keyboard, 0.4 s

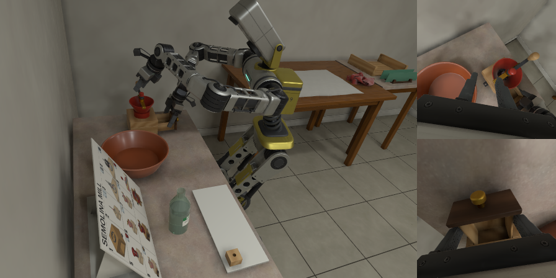R -114 812 1298, -35 93 -13, 35 0 -94, 91. L -223 572 1155, -49 84 22, 41 0 91, 37. Base. Camera 856, 7 57 82, 99 -12 0

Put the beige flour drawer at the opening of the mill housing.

R> a28 f1 s10 x10
